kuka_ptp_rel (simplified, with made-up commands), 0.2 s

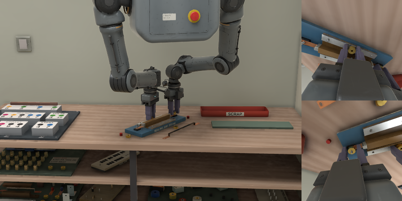R joints 23 14 -32 71 -77 -66 -105, 440 -139 47, 0 0 -100, -46 89 -1, 31. L joints 5 -8 -39 77 36 -86 52, 390 -3 45, 0 0 -100, 74 -67 0, 27. Torso joints 634. Base. Camera -1661 488 713, 94 -23 -27, -24 -97 -1

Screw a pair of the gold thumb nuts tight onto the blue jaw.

R: PTP_REL {A1 1.09, A2 1.19, A3 -2.84, A4 0.23, A5 -0.05, A6 2.31, A7 -6.64}
R: GRIP(0.3)
L: PTP_REL {A1 0.11, A2 -0.67, A3 -0.18, A4 -0.68, A5 4.21, A6 0.36, A7 4.76}
L: GRIP(0.0)
